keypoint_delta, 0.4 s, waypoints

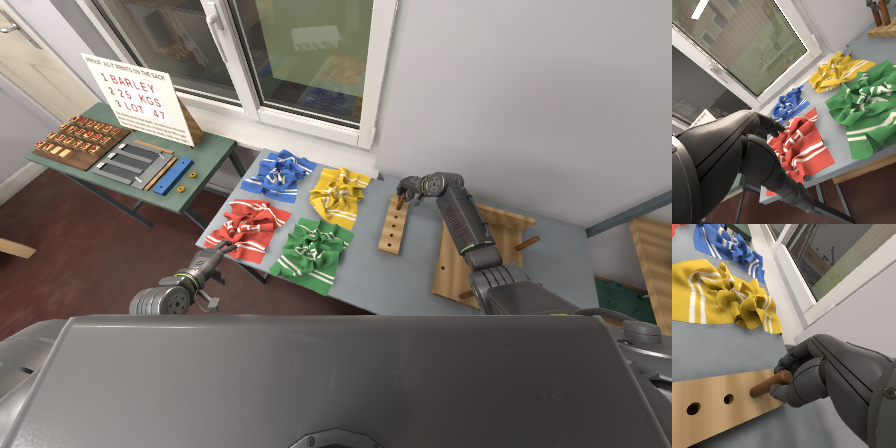R 241 661 460, 0 100 0, -44 0 90, 11, tips 13 27 104, 20 51 105, 5 50 105, -8 34 52, -18 33 47. L -297 595 191, 3 98 21, -14 21 -97, 81, tips 13 11 103, 20 -89 104, 5 -90 105, -8 -33 56, -18 -33 50. Base. Head 0 62. Camera 762, 0 88 47, 100 0 0

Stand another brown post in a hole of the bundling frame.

R514463494496501509506501489t501512497i499495499m500495498r500500498l500500498 L500500500t500500500i500500500m500500500r500500500l500500500 B500500500
